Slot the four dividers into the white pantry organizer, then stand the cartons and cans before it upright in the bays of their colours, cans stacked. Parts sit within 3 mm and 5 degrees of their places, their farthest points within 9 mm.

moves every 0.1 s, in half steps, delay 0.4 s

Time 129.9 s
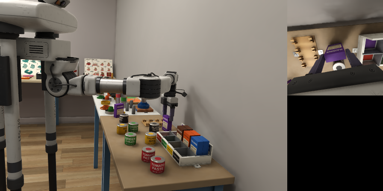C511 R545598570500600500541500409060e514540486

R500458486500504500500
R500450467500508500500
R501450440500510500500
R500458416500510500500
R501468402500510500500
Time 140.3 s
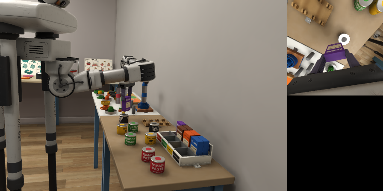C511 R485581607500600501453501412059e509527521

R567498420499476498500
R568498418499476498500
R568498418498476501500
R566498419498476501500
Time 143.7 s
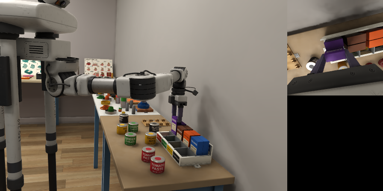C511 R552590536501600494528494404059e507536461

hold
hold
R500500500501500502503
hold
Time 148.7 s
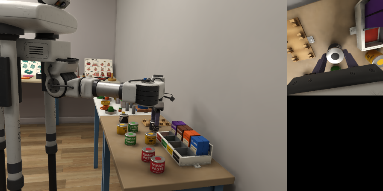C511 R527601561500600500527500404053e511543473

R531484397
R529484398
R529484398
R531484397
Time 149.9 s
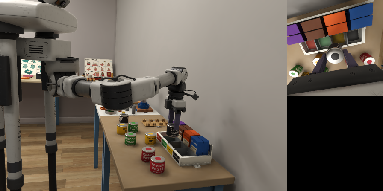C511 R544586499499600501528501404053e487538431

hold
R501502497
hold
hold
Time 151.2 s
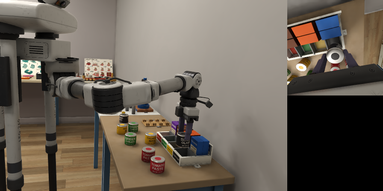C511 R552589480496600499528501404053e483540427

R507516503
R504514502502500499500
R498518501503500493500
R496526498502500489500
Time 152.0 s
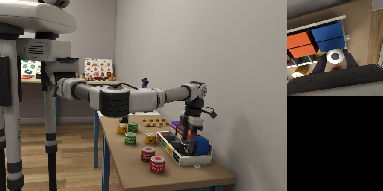C511 R556599481494600499528501404053e486544430

R500504500
hold
hold
R500500500
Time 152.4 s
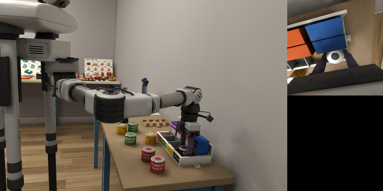C511 R555604481499600500528500404053e484547428

hold
hold
hold
R500500500500500500507
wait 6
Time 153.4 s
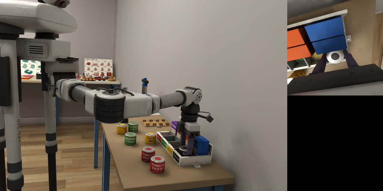C511 R555604481499600500528500404053e484547428

hold
R500498500
R500496500
R500486500
R498476501
R495468503
R489466509500500500508
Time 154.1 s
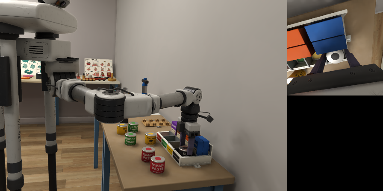C511 R555604481499600500528500404060e484547428

R475474528
R458484549
R442490564
R433494572
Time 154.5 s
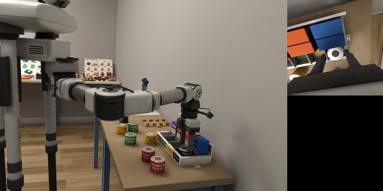C511 R555599481499600500528500404060e484545427

R430500576
R430502579
R430504579
R430502576e524506522
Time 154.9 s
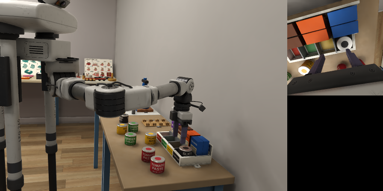C511 R547595491499600500528500404068e484542427

R436502570e526506526
R444502560e525506527
R460502545
R475502528
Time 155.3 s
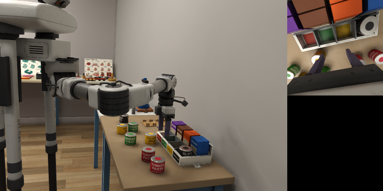C511 R532595508500600500528500404068e487542430

R489500512
hold
R500500500
hold
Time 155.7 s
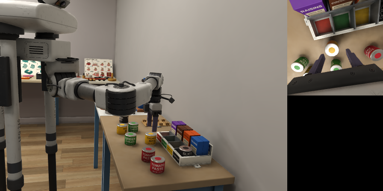C511 R519595521499600500528500404068e492543436

hold
R507506503
R512516504
R509524503
R504530502
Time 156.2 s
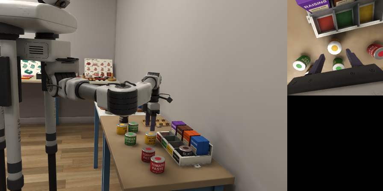C511 R518596522499600500528500404068e492543437

R502534499
R500534500501500497482
R500524500
R500512500
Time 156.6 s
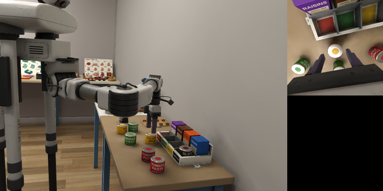C511 R520599523499600500528500404068e493545437

hold
hold
hold
R500488500
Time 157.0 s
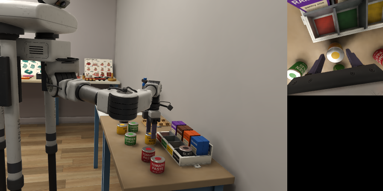C511 R520605523500600500528500404067e493548437

R501474497
R510458489
R522448476
R541448457
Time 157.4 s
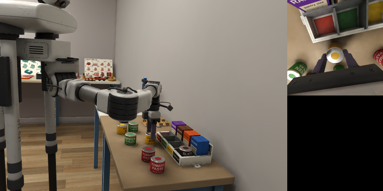C511 R520605523500600500528500404053e493548437

R556454440
R565464431
R568472429
R563476432
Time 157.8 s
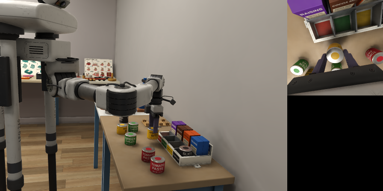C511 R524596519500600500528500404053e492544436

R554480441
R539486458
R526492474
R511496488
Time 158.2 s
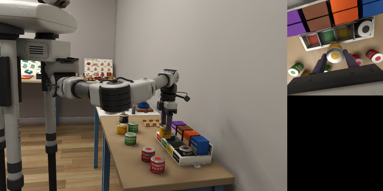C511 R537589505500600501528501404053e487540431

hold
hold
hold
hold
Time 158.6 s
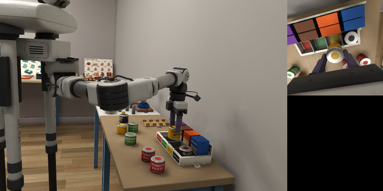C511 R545587496500600500528500404053e485538429

R507504503499500503500
R515510505499500506500
R520520506498500508500
R522526507497500509500
R516528506497500507500
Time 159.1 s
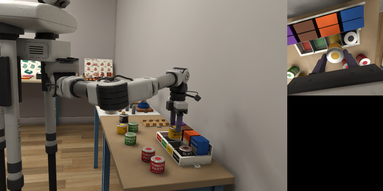C511 R545587496500600500528500404053e485538429

R509528503
R507524503e506520506
R507518503
R507514503
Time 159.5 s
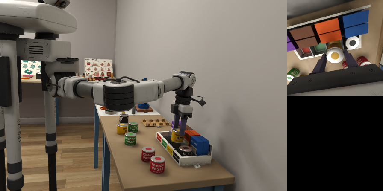C511 R549591498494600499528500404053e490539434

R504514499
R500520500501500494500
R497526499502500489500
R496526498502502489500
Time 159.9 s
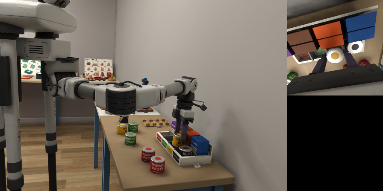C511 R551596498494600498528500404053e491543435

R494522499503500493500
R497514499
R500508500502500499500
R500504500
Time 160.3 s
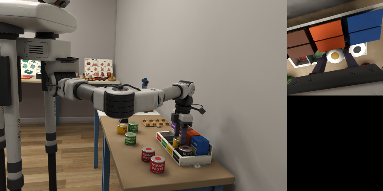C511 R551601498499600499528500404053e490545434

hold
hold
R500502500500500500510
R500502500500500500504
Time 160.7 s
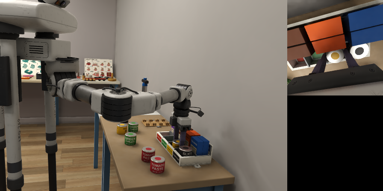C511 R550604498501600501528500404053e488547432

hold
hold
hold
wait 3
R500498500
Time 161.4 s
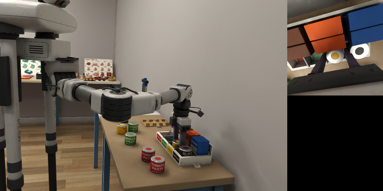C511 R550604498501600500528500404057e488547432

R500492500
R500484500
R500476500
R500466500
R497460502500500500511
R481466508
R460476512
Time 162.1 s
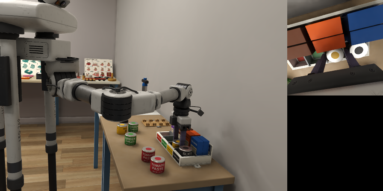C511 R550602498501600501528500404057e488546432

R437488520
R418496527
R407500529499500503500
R404504529e486510485
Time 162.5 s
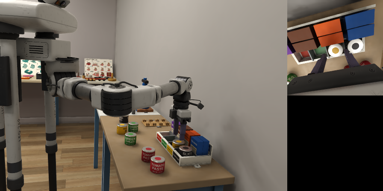C511 R549595499501600500528500404057e488542432

R405506531
R405506531
R404506532
R405506531
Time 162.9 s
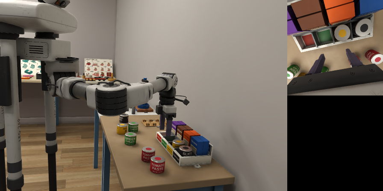C511 R532593504501600500528500404068e484541428

R413506528
R425506525
R445504519
R466502510
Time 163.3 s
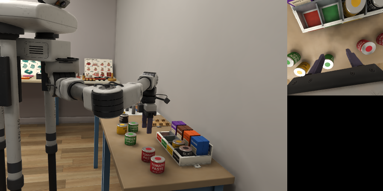C511 R512594511501600500528500404068e482543426

R486500504
R496500501
hold
hold
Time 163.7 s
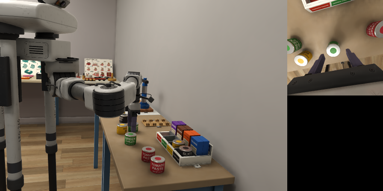C511 R496595516500600500528500404068e483543427

hold
R509508503
R515516505
R512524504
R507530503
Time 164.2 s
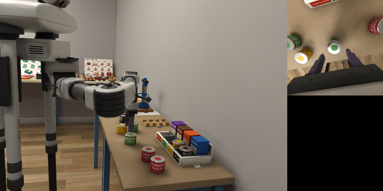C511 R494595517500600500528500404068e483543427

R503536501e501524504
R501536502500500500481
R500526500
R500512500
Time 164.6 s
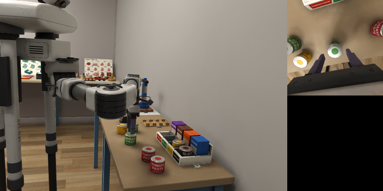C511 R496599517500600500528500404068e484544428

hold
R500502500
hold
hold
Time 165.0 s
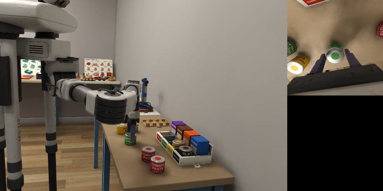C511 R496606517500600500528500404055e484548428

R500490500
R500478500
R509470499
R525466498
R550464496
R572466494
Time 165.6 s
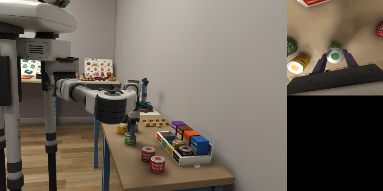C511 R496604517500600500528500404053e484548428

R588468493
R594470491500500500500
R596470490e518494517
R596472490
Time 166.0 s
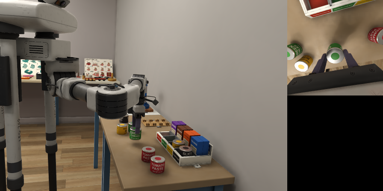C511 R504597517500600500528500404053e485544429

R590476492
R578480495
R556486495
R534490497
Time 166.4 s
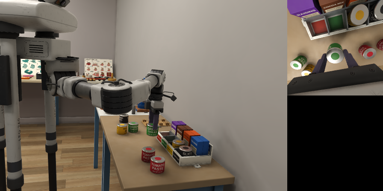C511 R524591514499600500528501404053e488541432

R516494499
hold
hold
hold
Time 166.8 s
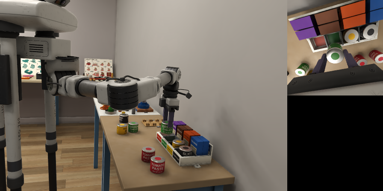C511 R539587513499600500528500404053e492539437

hold
R507506503499500503500
R513512506499500506500
R519520507498500508500
R523524506497500509500
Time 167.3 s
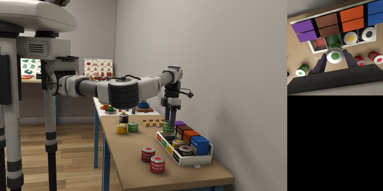C511 R540587513499600500528500404053e493538437

R519528507497500507500
R510528505
R508526502500500500500
R508520502
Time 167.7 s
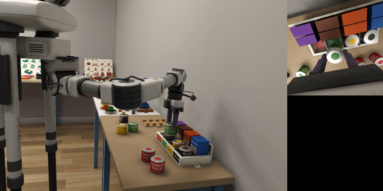C511 R543590514494600499528501404053e495539440

R507516503
R504514502
R498518501501500494500
R496524498504500488500
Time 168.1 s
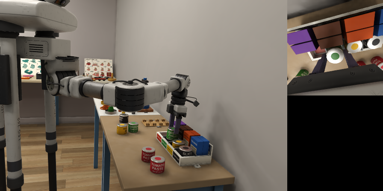C511 R546596515492600498528500404053e498542443

R496526498505500490500
R496522498503500493500
R497516499
R500510500
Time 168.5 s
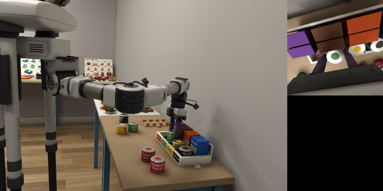C511 R546600515495600499528500404053e498543443

R500504500
hold
hold
R500500500
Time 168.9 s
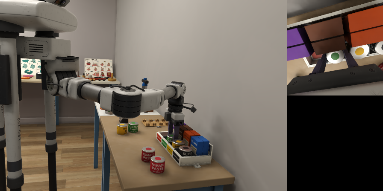C511 R546604515500600500528500404053e495546440

hold
hold
hold
R500500500500500500510
R500500500500500500504
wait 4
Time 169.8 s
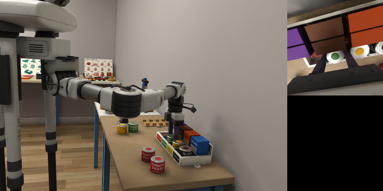C511 R546604515500600500528500404053e495546440

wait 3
R500496500
R500486500
R500476500
R500466500
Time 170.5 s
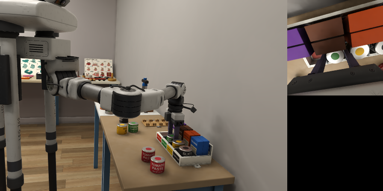C511 R546604515500600500528500404057e495546440

R496460498500500500511
R487466484
R474478467
R458488446
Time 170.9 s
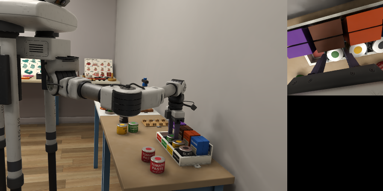C511 R546600515500600500528500404057e495545440

R445496431
R439502425
R438504423
R437506422
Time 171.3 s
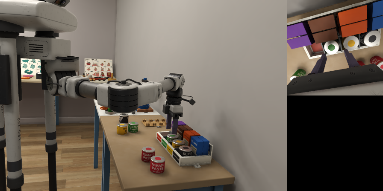C511 R542594510500600500528500404064e493541437

R438506423e414510444
R443506430e417512454
R451506439498500501500e426508463
R464506456e446504476
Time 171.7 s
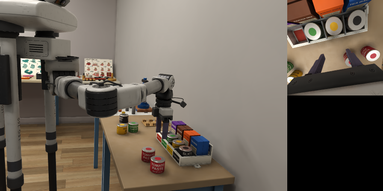C511 R528594494500600501528501404068e478542423

R477502472e468502487
R490500488
hold
hold
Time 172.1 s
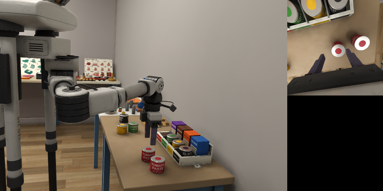C511 R517596480500600500528500404068e460544412

hold
hold
R508508502
R514516503
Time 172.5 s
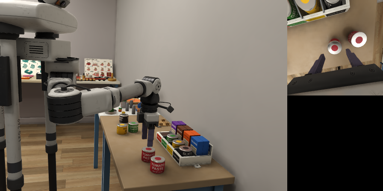C511 R515595477500600500528500404068e455544410

R512524504
R507530503
R503536501
R502534499500500500482
R500524500
